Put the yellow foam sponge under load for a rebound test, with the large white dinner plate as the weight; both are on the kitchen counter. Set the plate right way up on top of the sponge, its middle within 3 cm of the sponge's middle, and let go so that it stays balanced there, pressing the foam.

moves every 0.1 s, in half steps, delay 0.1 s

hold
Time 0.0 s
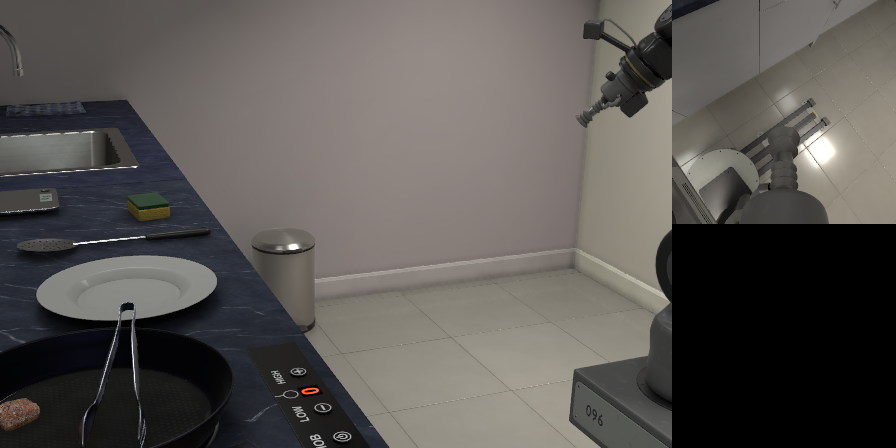C517 R591555570438572530511470595040e635506470

hold
Re485496498
hold
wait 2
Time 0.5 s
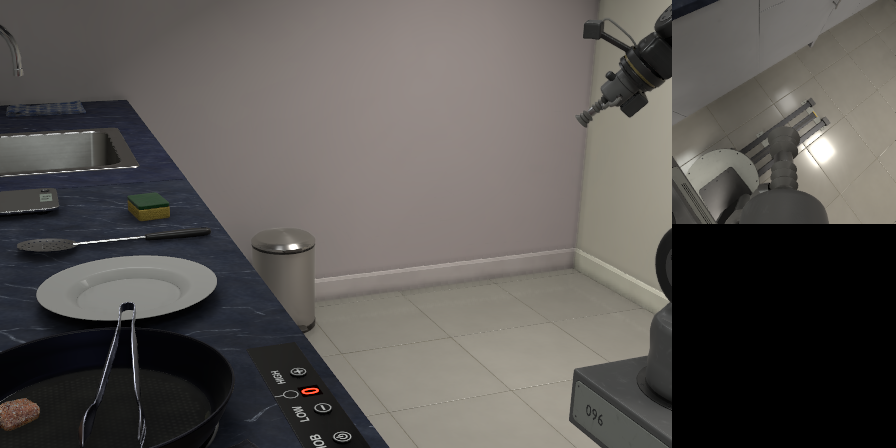C517 R591555570438572530511470595040e633506469

hold
hold
B500497501
B500491503
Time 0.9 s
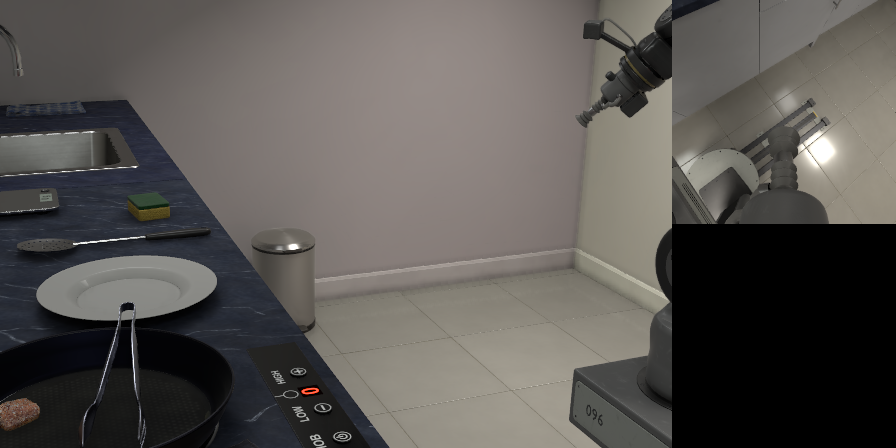C517 R591555570438572530511470595040e633506469

B500485505
B500478506
B499472508
B499466511
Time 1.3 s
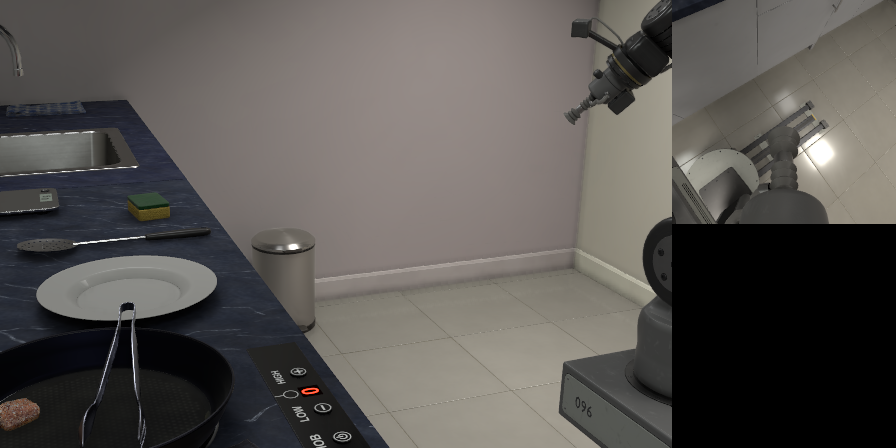C517 R587555577438572529509470595040e631506475

B499460513
B498455514
B497450515
B496446516
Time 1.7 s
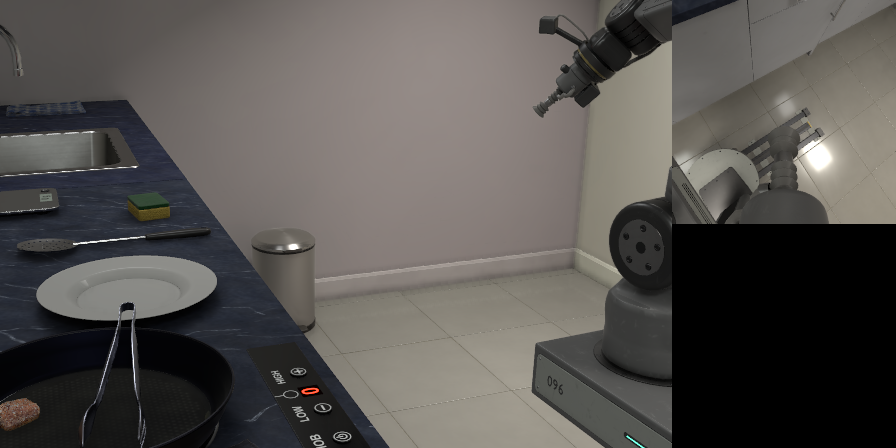C517 R578555593436572527505470595040e627506492

B496442518
B495439519
B493436520
B492433520
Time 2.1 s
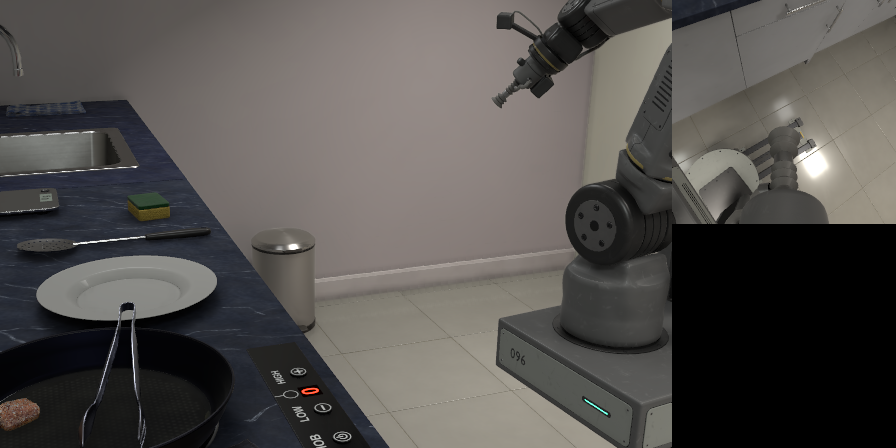C517 R565555615435572523500470595040e619506517

B491432521
B489431521
B488431521
B488431521
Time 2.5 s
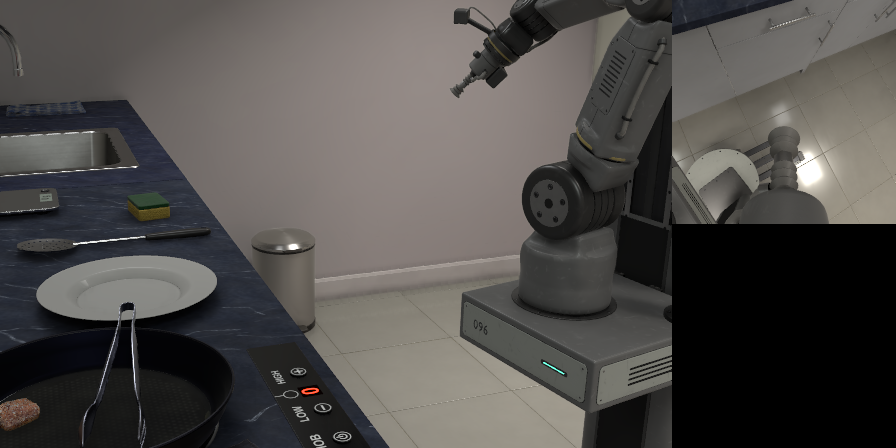C517 R549555645433572518493470595040e609506554

B487432521
B485434521
B484437520
B484439520
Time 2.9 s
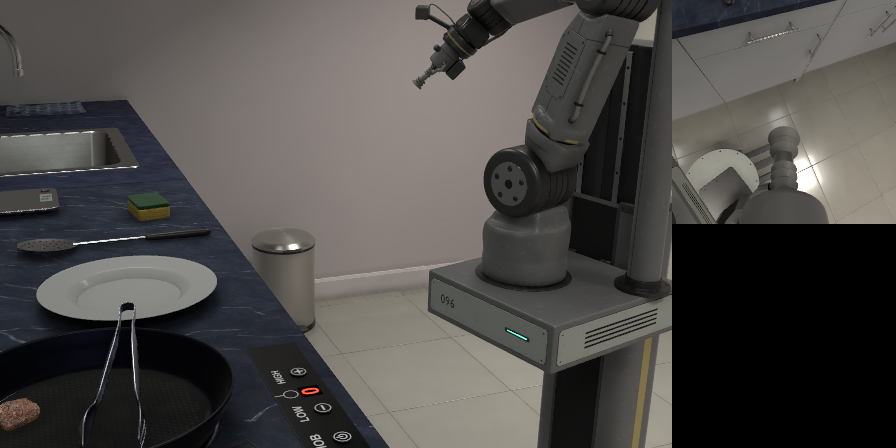C517 R536555667433572514488470595040e602506576

B485442519
B485446517
B485451515
B486456514
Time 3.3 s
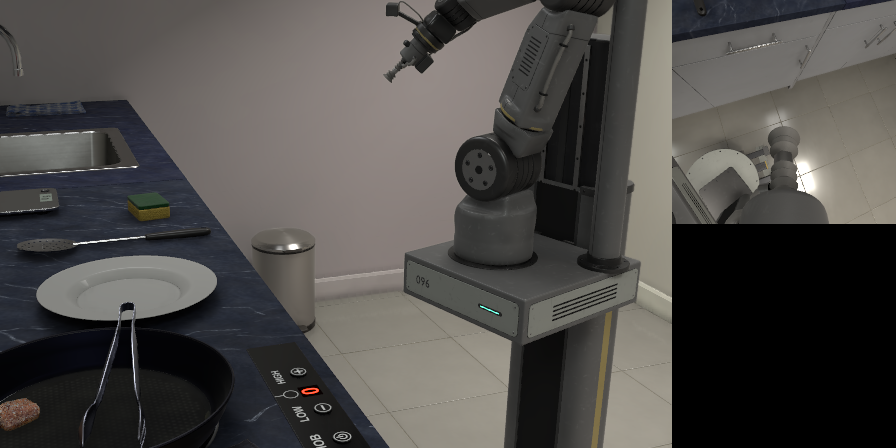C517 R523555691432572510482470594040e593506608

B487461513
B488467511
B490472509
B492478507
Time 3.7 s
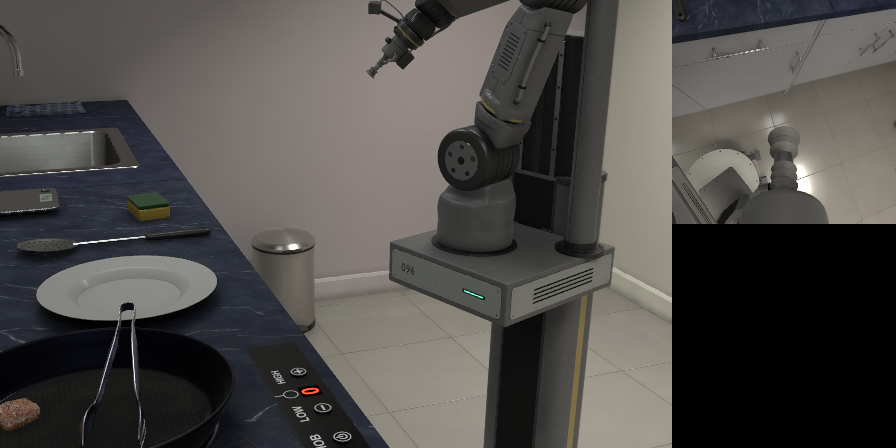C517 R516555703432572508479470593040e590506621

B494484505
B496490504
hold
hold
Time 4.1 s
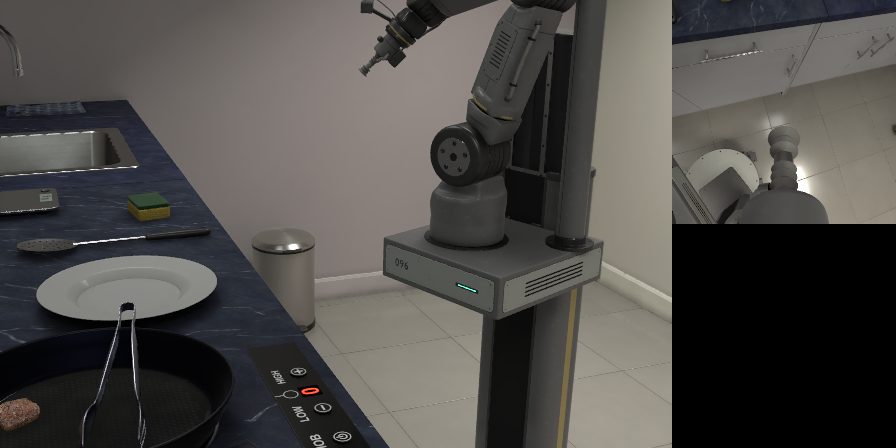C517 R513555709431572507477470593040e587506629

hold
hold
hold
hold
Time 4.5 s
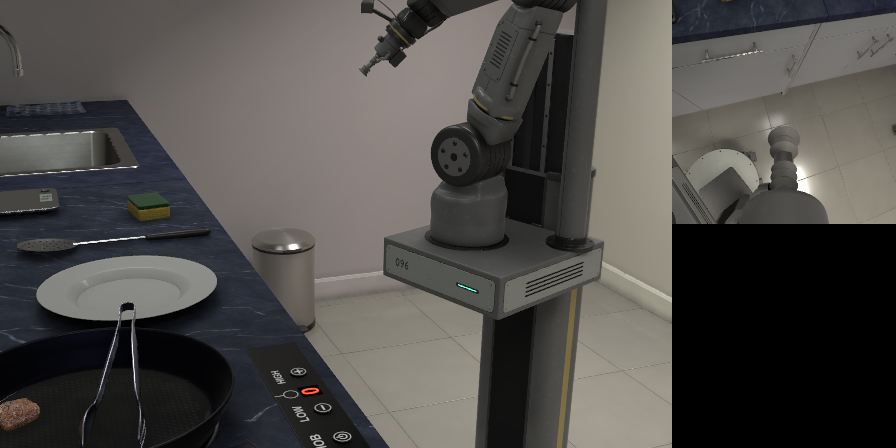C517 R513555708431572507477470593040e587506629

hold
R496500500
R484500500500498500500
R468500503500496502500
R450500501498496502500
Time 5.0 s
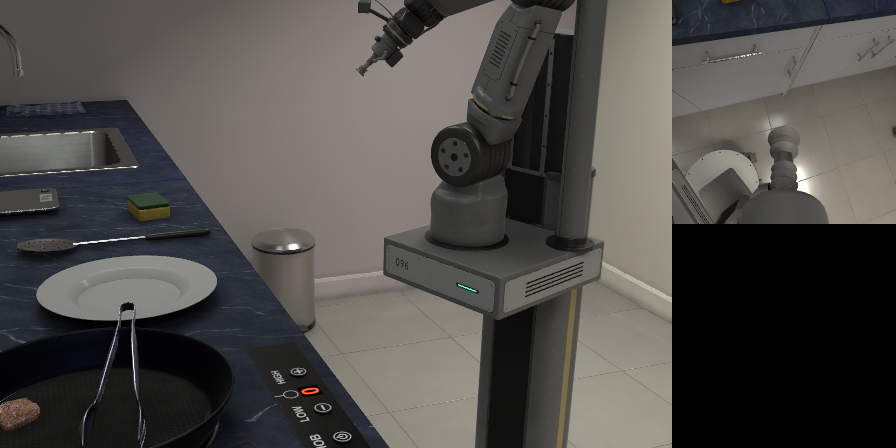C517 R510555708431572506476470592040e587505630

R432502497498494502500e480488538
R412504491498492502500e475488548
R395506483498490504500e461486550
R378510470498488504500e447488549
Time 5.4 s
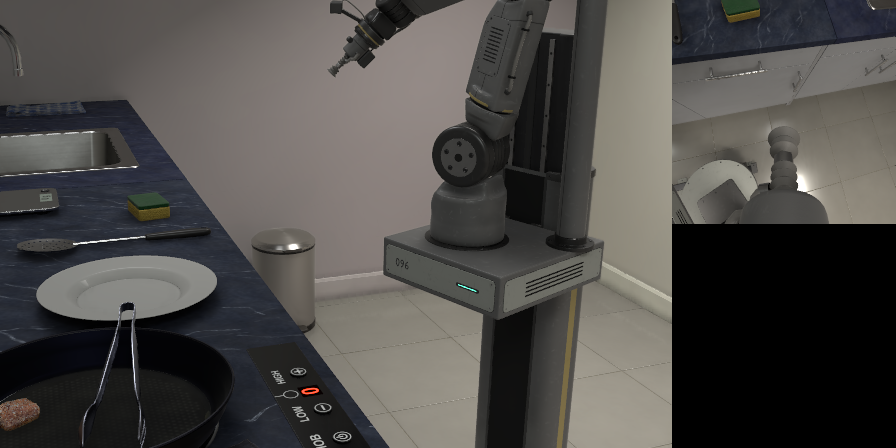C517 R490556707430571500471471591040e579502641

R366516454498488504500e435490546
R356522435498486504500e424492539
R350526415498484504500e415496530
R348534390498484502500
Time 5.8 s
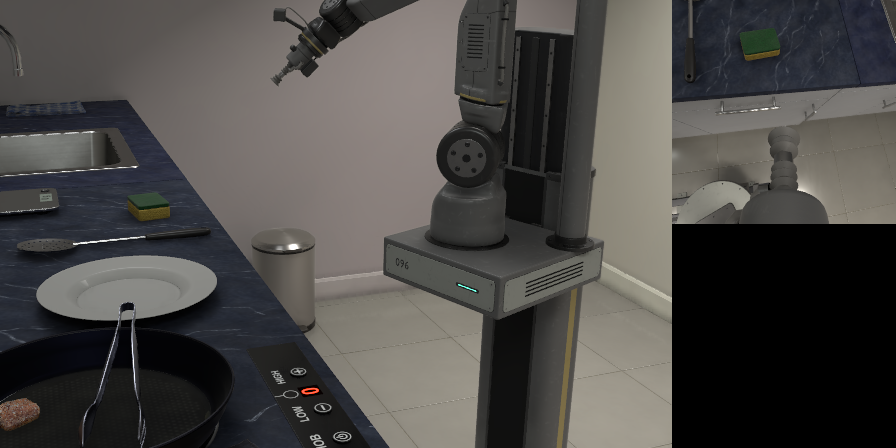C517 R458560693429570490461473588040e562500649

R353542365498484502500
R363548342496484504500
R379554323496484502500e405520464
R399560309498484502500e409526443
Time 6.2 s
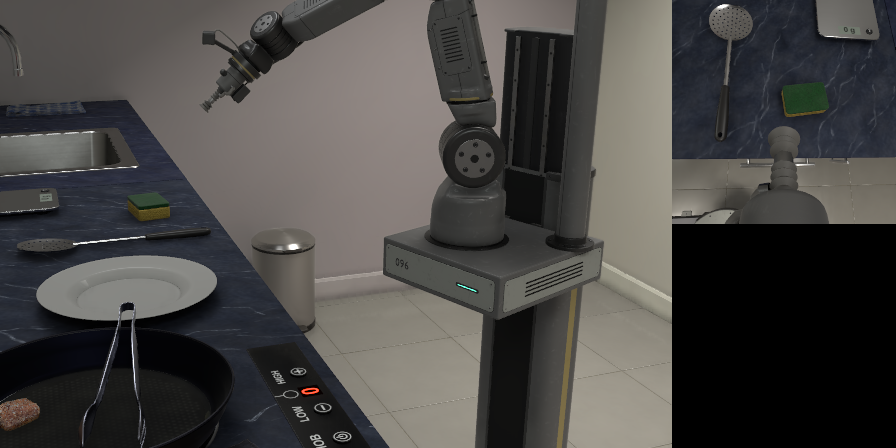C517 R431569664430569481452475584040e545502649

R418564295500484502500e420532432
R442566295500486502500e435536427
R466566298500486500500e448538422
R485566306500486500500e460538420
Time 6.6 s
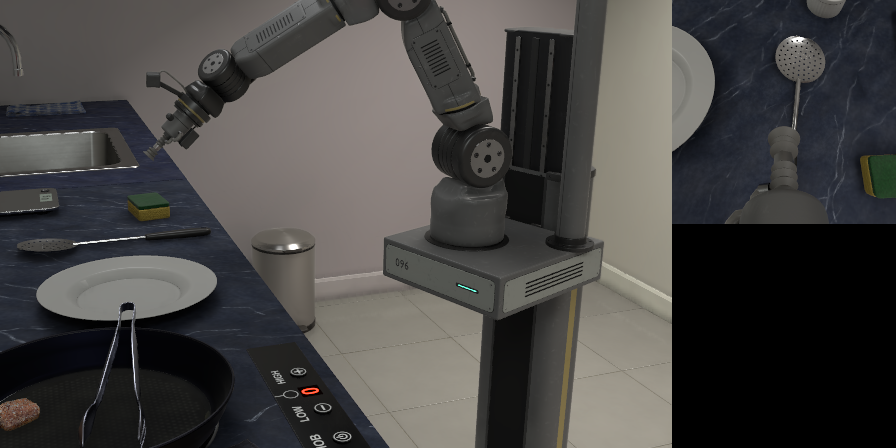C517 R415584619433569473442475578040e527509634

R502564323500488502500e474538423
R516558343500490502500e483536430
R522550365500490500500e492532439
R523542392500492500500e495526449
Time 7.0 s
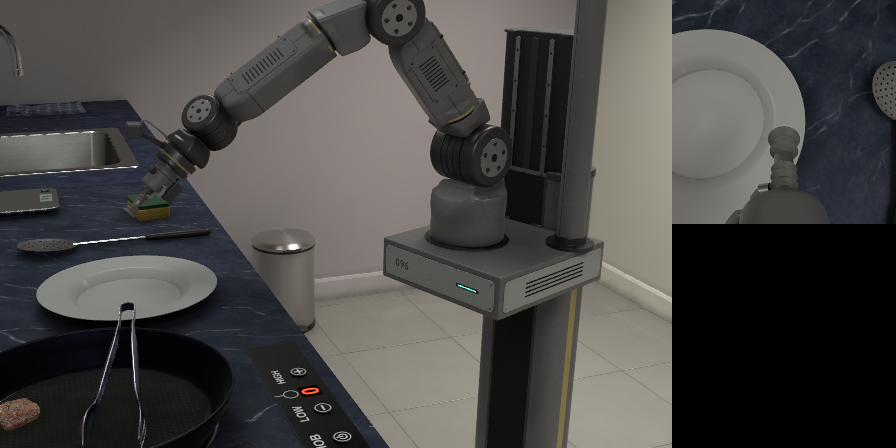C517 R416598581436569467436474572040e521517617

R522534420500494500500e500520462
R518522443e501514474
R509512471e501508488
R503504490500498500500e500502498
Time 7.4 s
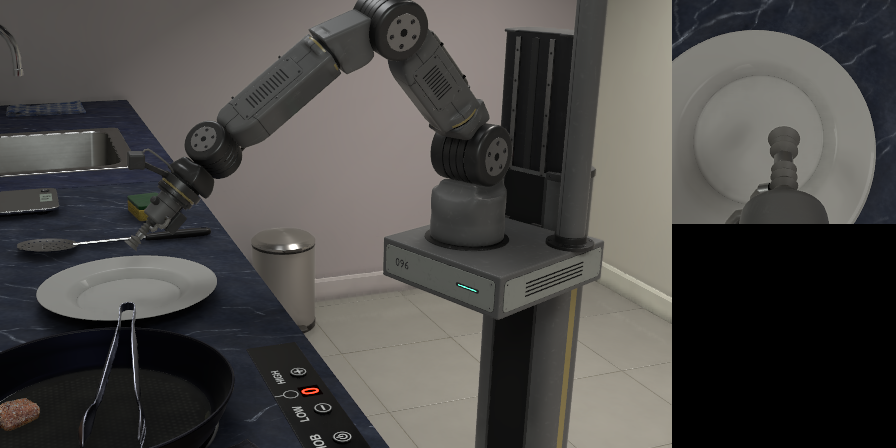C517 R420604565437570465433474570040e520522607

hold
hold
hold
R498506496503500492500
R497514490508500483500
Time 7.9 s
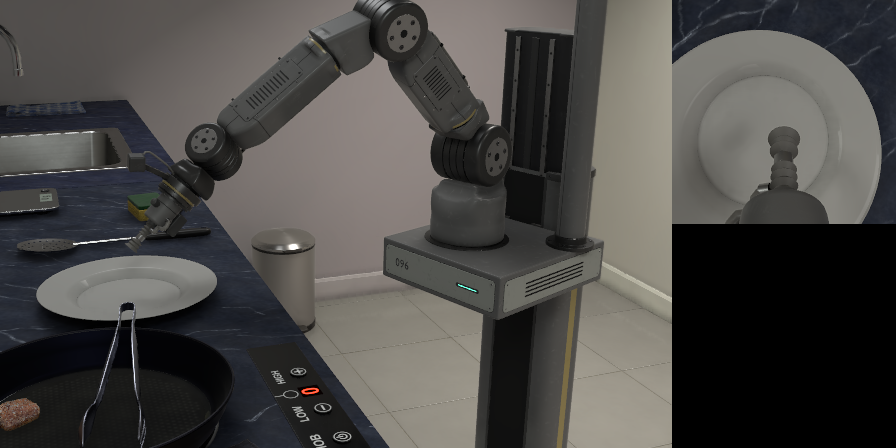C517 R420605564437570465432474569040e520523607

R500520484515500473500
R499524486522500464500
R497526486524500460500
R497528488524500458500
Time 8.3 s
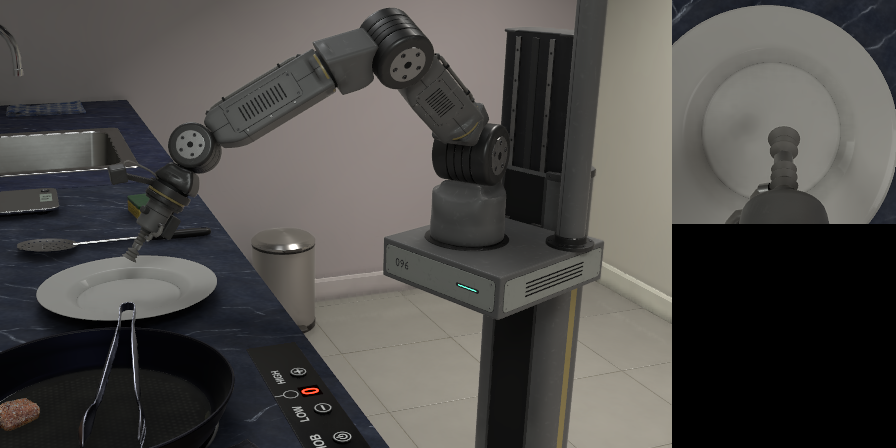C517 R420609562453584473428481566040e522533593

R499530494524500458500
R500530496522502458500
R500528496522502460500
R500526498520500466500
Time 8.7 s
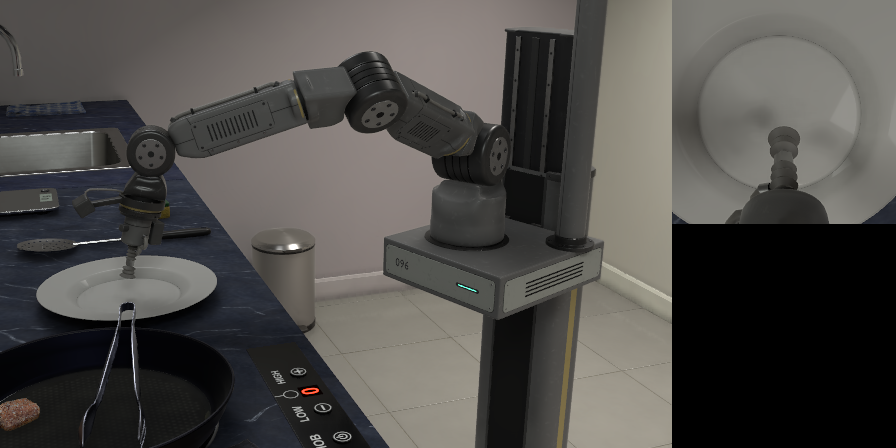C517 R420615560482598490424493564040e510550590

R502526498510498479500
R502524498503498490460
R500520498
R498518498
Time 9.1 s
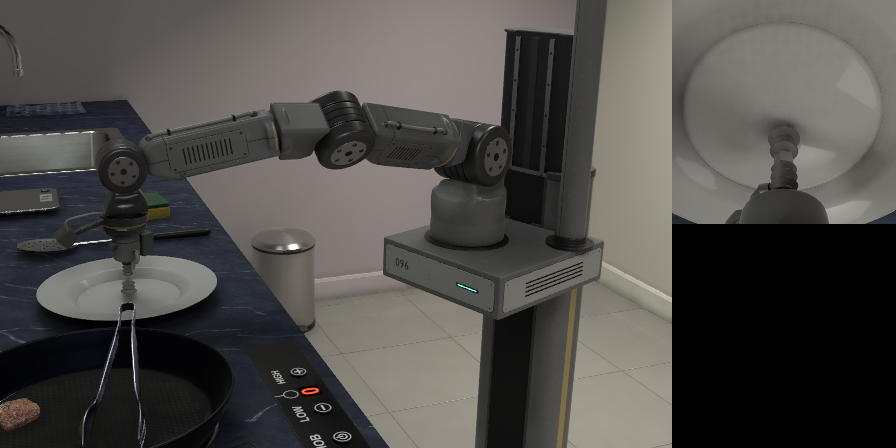C517 R420621560500600500423500564040e500564594

R500510500
hold
R500504500
hold
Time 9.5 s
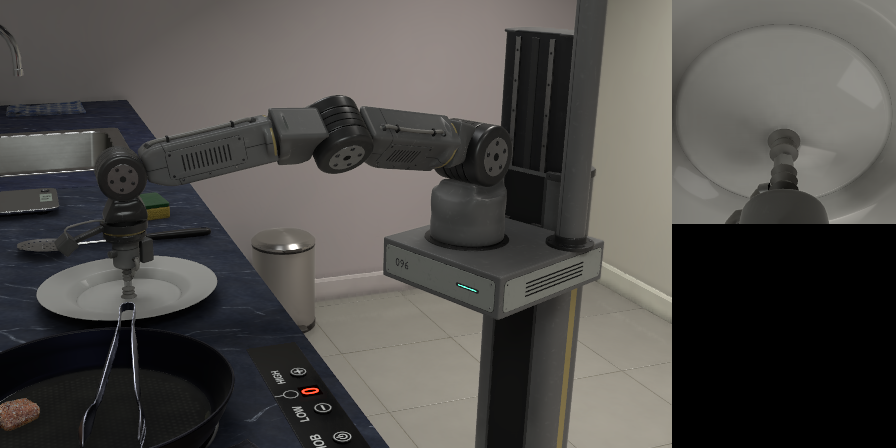C517 R420623560500600500423500564000e500565594

R500502500
R500492500
R500478500
R500452502
R499434510500502500500
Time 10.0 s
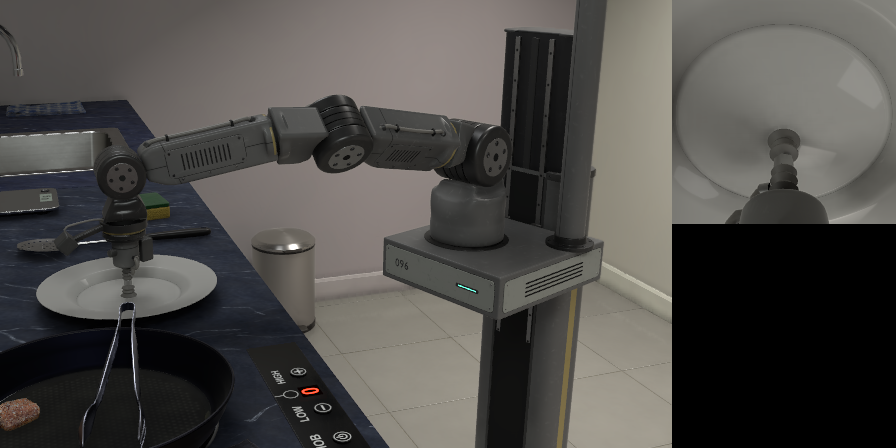C517 R420622559500600500423500564000e500565594

R495426534500508500500
R492434563500512500500
R489454585500514500500
R487476593500516500500
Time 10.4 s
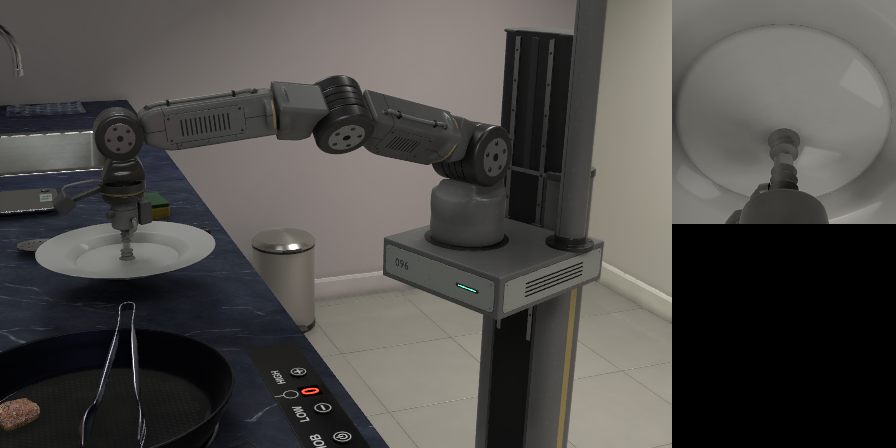C517 R419608567500600500426500568000e501556597

R486490597500518500500e505470515
R486494599500518500500
R486496599502516500500
R486496599502516500500
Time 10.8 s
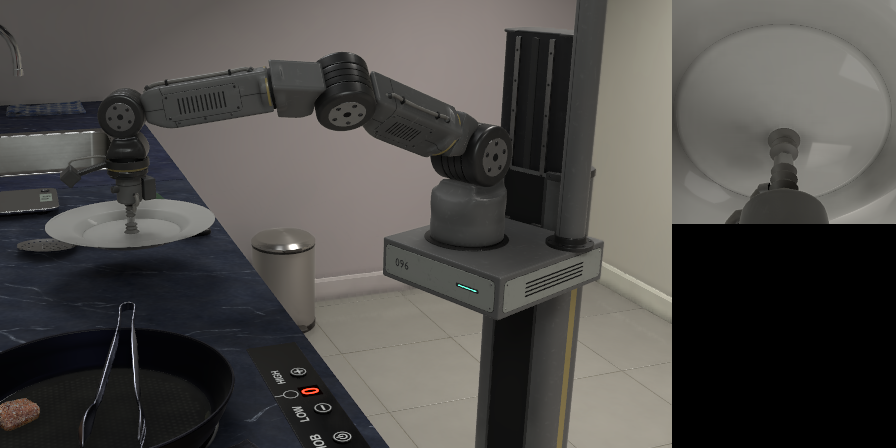C517 R415605589500600499436501577000e502548601

R487496593500518500500
R487496587500516500500
R491496569500512500500
R495496546500508500500
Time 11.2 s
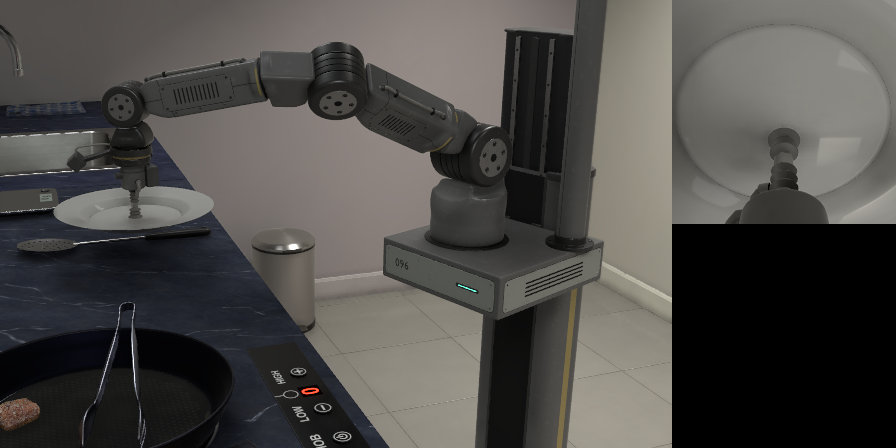C517 R412605610500600500446500584000e499545608

R498496522
hold
hold
hold
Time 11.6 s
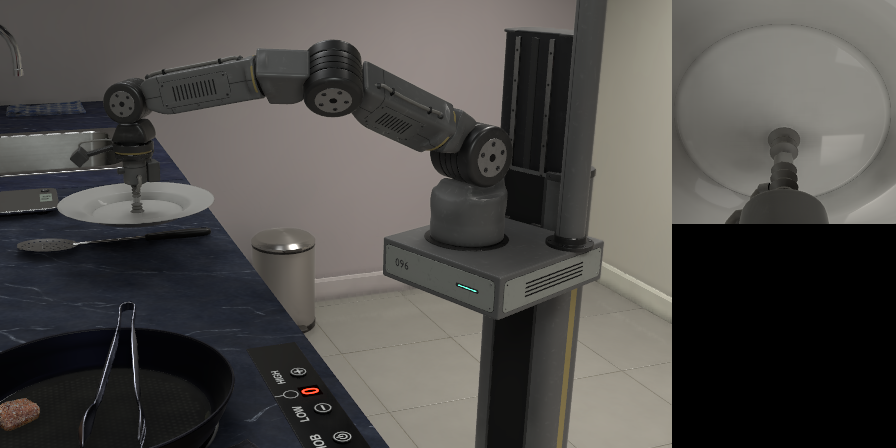C517 R411605616500600500449500586000e498545610

R498496524500506500500
R495496550500510500500
R490496575500514500500
R487496593500516500500
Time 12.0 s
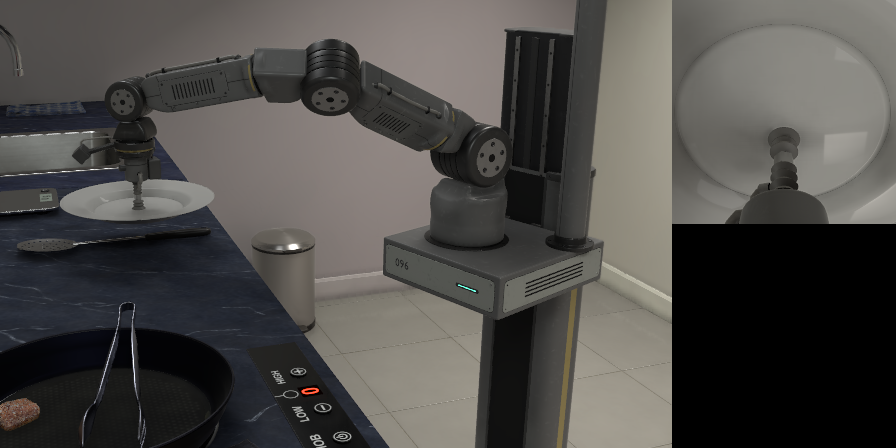C517 R410605623500600500454500589000e497545612

R486496603500518500500
R487496605500520500500
R487494605500520502500
R485496607500518502500
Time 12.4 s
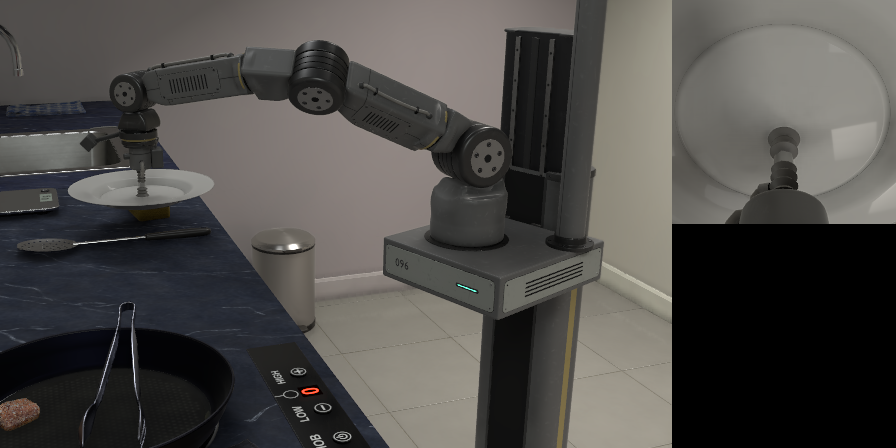C517 R407605646500600500468500595000e492546622

R485500607500518500500
R488506603502520500500
R490518583502516500500
R492530559500510500500
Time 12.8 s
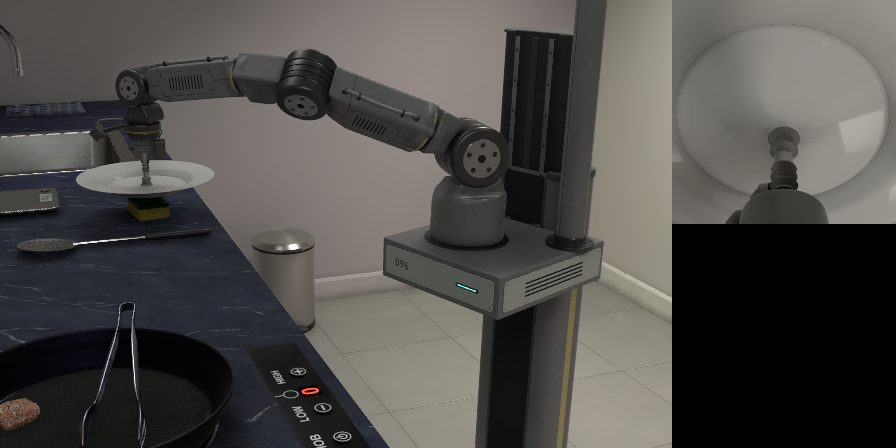C517 R404607670500600500482500598000e486551637

R497532530
R499524508500502500500
R500518498
R500518498500500500530
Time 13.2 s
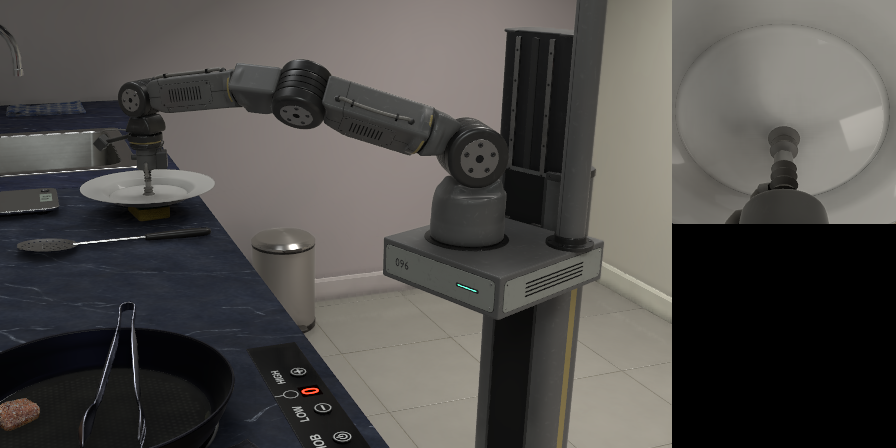C517 R403614676500600500485500599000e484557643

hold
R500508500500500500500
hold
hold
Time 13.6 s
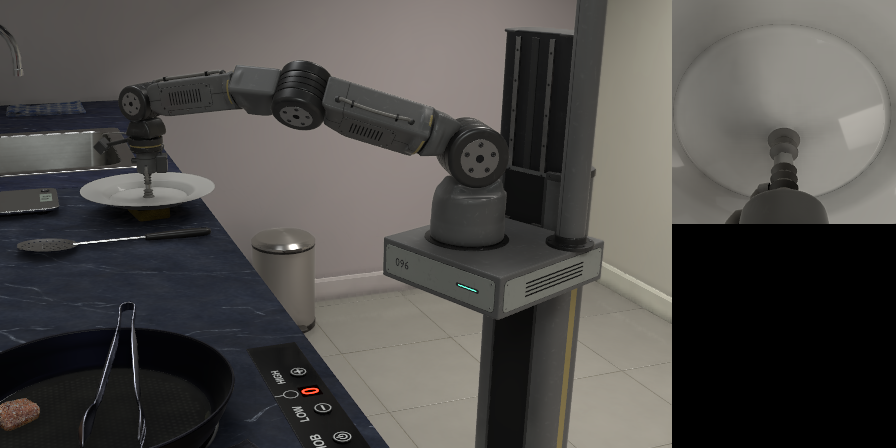C517 R403615676500600500485500599040e484557642

hold
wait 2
R500496500
R500488500
R502478500
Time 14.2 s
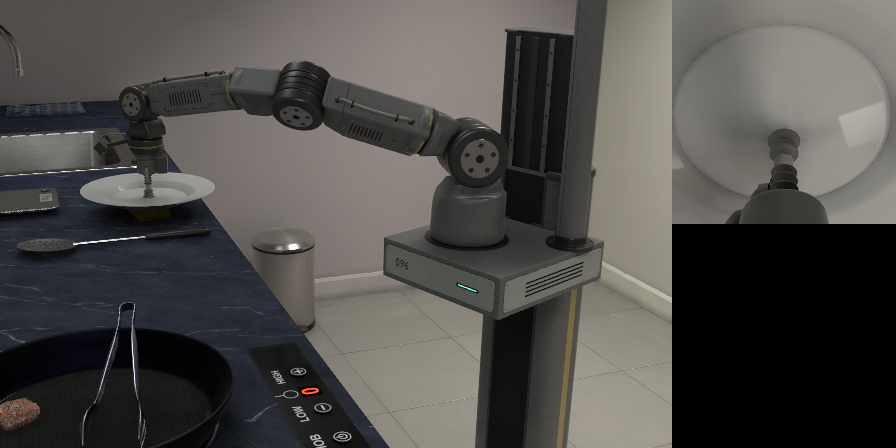C517 R403615676500600500485500599040e484557642

R502468498502500504500e507482487
R504460498504500519500e522452460
R506454499507500535500e540424442
R512446497508500543500e554410439
